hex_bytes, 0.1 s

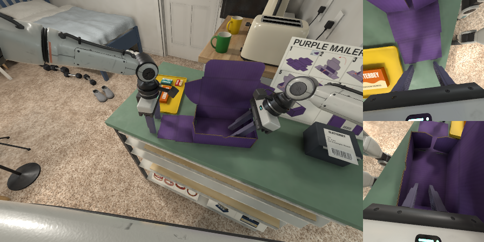R 203 480 322, -45 89 5, 11 0 99, 35. L -109 486 370, -3 100 1, -16 0 -99, 65. Base. Head 8 52. Camera 499, 0 79 62, 100 0 0

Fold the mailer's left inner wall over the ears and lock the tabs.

800800800800800800B918098067F382F8028007E0800800800800800
